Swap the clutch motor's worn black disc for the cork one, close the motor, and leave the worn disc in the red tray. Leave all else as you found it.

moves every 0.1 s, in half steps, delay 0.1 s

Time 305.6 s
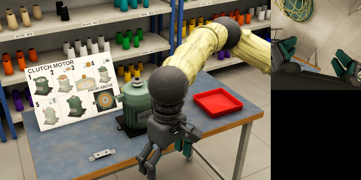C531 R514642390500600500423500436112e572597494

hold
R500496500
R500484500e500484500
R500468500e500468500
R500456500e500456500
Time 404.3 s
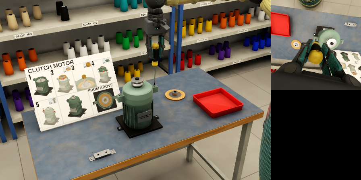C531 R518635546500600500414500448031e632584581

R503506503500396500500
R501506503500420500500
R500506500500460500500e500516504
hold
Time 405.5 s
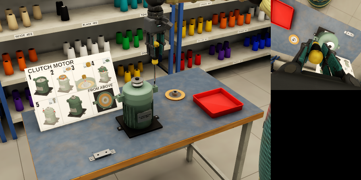C531 R517632546500600500405500469031e632582581

R495500498500602500500
R495500498500602500500
R496498500500604500500
R496498500500606500500e500478491
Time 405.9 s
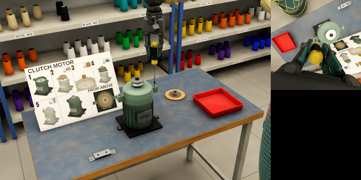C531 R516633546500600500410500544031e631576579

R497498503502606501500
R497498503502606501500
R497498503500606500500e502474490
R498498504500606500500
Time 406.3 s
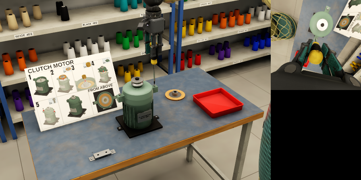C531 R516632547500600500479500598031e631571576

R500500504500606500500
R500498504502606501500e503474488
R501498503502606501500
R503498503500606500500
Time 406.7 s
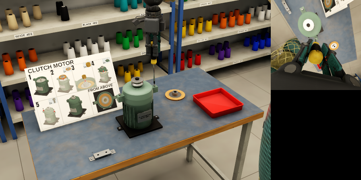C531 R516632548500600500547500588031e632565574

R503498503500608500500
R505498504500608500500
R504498502500606500500e503468484
R504500500500606500500
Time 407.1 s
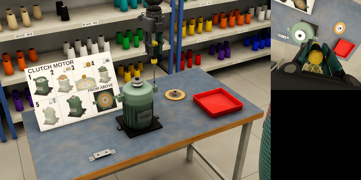C531 R516632549500600500596500527031e633558570

R504500500500606500500
R504498500501606498500
R505496498500606500500e499460473
R503500497502582501500
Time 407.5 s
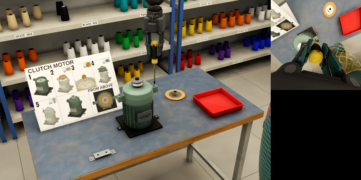C531 R518633548500600499582500443031e633549565

R503506499502540501500
R500508500
R500512500
R500512500498476499500
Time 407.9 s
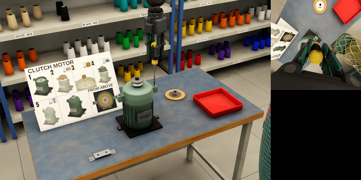C531 R518634548500600500577500436031e633547563

R497506501500434500500
R495504502501404498500e498544528
R493504501501394498500
R494504499500392500500
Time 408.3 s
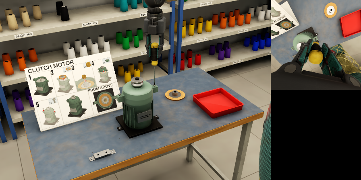C531 R517635549500600500600500491031e632555568

R495504496499392502500
R495504496497392501500
R495504496498392499500
R495504496500392500500
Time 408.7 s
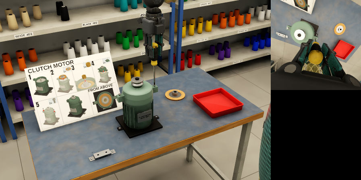C531 R516635548501600500575500566031e632562572

R496504494499392502500e500540520
R499504493497392501500
R499504493497392501500
R499504493497392501500
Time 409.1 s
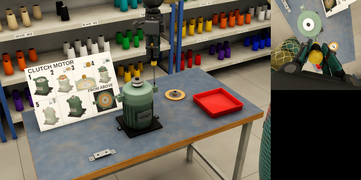C531 R516634547500600501505499600031e631569575

R501504492497392501500
R502504495498392499500
R502504495498392499500e500538515
R502504495498392499500
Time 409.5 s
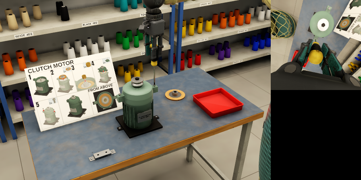C531 R516634546500600501432499573031e631575578

R503504497498392499500
R505506498498392499500
R504506500498394499500
R504506502498396499500
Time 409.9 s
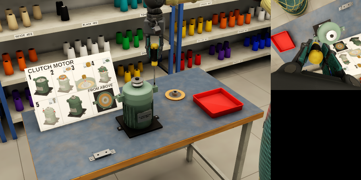C531 R517634546500600500400500503031e632580580

R504506502500398500500e498532510
R504506502500398500500
R503506503500396500500
R500506504500402500500
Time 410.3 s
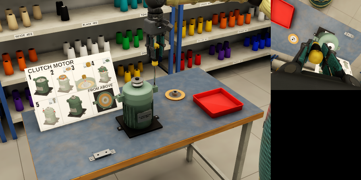C531 R518634546500600500426500433031e632585582

R499506502500438500500
hold
R500506500
hold
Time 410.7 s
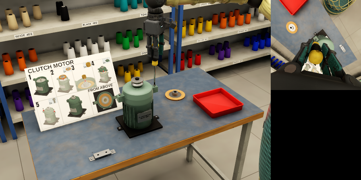C531 R518634547500600500446500416031e632586582

R500504500
R500494500
R498486499500506500500
R499484497500542500500
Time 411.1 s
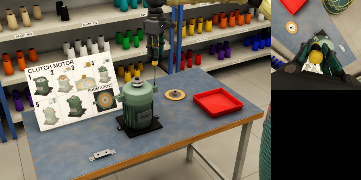C531 R518633547500600500445500417031e632586582

R499492493500582500500e500484496
R496498494500600500500e500484496
R495500496500602500500
R495498498500602500500
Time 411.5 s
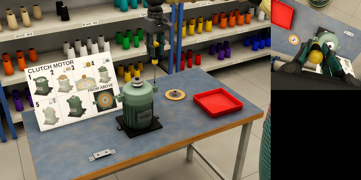C531 R517633546500600500405500470031e631582580

R495498496500604500500
R496498498500604500500e500476491
R496498500502604501500
R497500501500590500500
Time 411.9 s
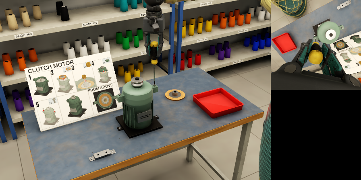C531 R516632546500600500415500553031e631576578

R498502499500552500500
R498508499e499506502
R500512500
R500514500500486500500
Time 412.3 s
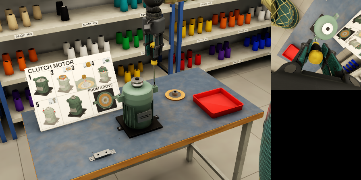C531 R516634546500600500424500565031e631575578

R503510499500448500500
R503510499500412500500
R504510502500398500500
R504510502500396500500e501532512
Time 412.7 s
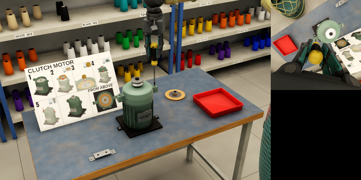C531 R517634546500600500401500516031e631578579

R504510500500396500500e501534512
R504510502498394499500e502528510
R503510503498394499500e500528509
R503510503498394499500e500530509
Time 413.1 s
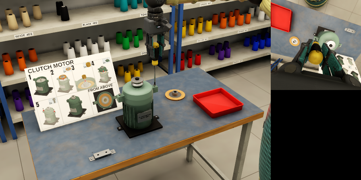C531 R518634546500600500418500443031e632584581

R501510503500414500500
R499510502500454500500
hold
hold
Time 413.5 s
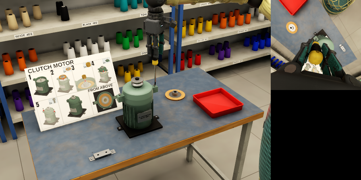C531 R518634547500600500446500416031e632586582

R500500500
R500490500500506500500
R499488497500542500500
R498492495500582500500
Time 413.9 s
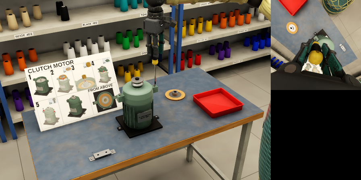C531 R518633547500600500436500423031e632585581

R496496494500600500500
R495500498500602500500e498482495
R496498498500602500500
R496500498500604500500
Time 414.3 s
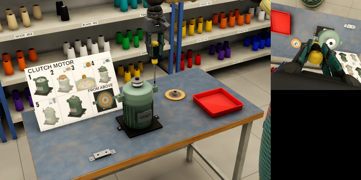C531 R517632546500600500401500489031e631580580

R497498497500604500500
R496498498502602501500e501478492
R497500501502590501500
R497504501500552500500
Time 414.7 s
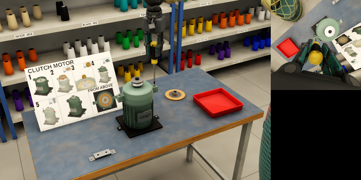C531 R516632546500600500422500563031e631575578

R500506500
R501506498500502500500
hold
hold
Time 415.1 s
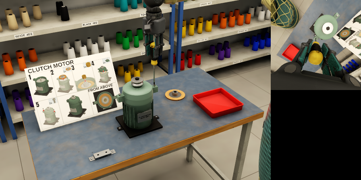C531 R516633546500600500424500565031e631575578

R501498503
R503500503
R501506503
R500510500500494500500
R501510498500458500500
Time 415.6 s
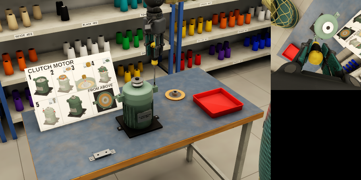C531 R517634547500600500423500564031e632575578

R501510498500418500500
R500510500498398499500
R499510502498396499500e500532511
R500510500500396500500e501534512
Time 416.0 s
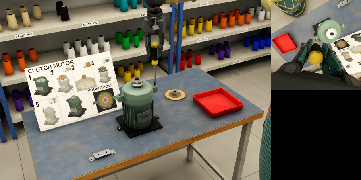C531 R517634547500600500401500510031e631580580

R500510500499394502500e500534511
R499510502497394501500
R497510501498396499500
R497510501500408500500
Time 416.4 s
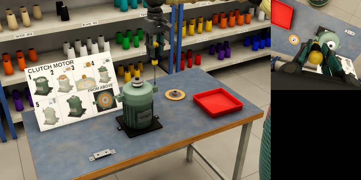C531 R517634547500600500428500431031e631585581

R498510499499446502500
hold
hold
hold
